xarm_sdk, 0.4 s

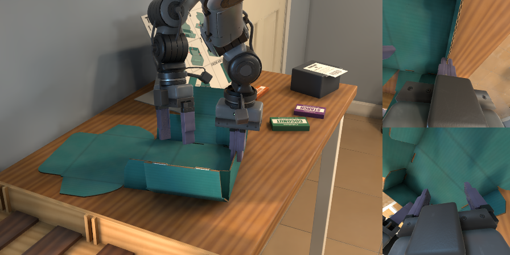R 451 -32 916, -11 27 -96, 73 -63 -27, 86. L 302 22 913, 1 0 -100, -100 5 -1, 2. Base. Camera 220 1016 1457, 17 -89 -43, -98 -18 0
right.set_servo_cartesian([451.0, -32.4, 916.2, -164.4, -7.1, 46.9])
right.set_gripper_position(779)
left.set_servo_cartesian([301.8, 22.0, 912.9, -179.5, 0.2, -92.9])
left.set_gripper_position(22)
base.move(0.0, 0.0, 0.0)

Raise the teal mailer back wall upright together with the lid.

right.set_servo_cartesian([470.4, -52.3, 919.6, -171.5, -5.5, 63.4])
left.set_servo_cartesian([300.5, 22.8, 906.9, -179.7, 0.2, -92.6])
left.set_gripper_position(0)
base.move(0.0, 0.1, 0.0)
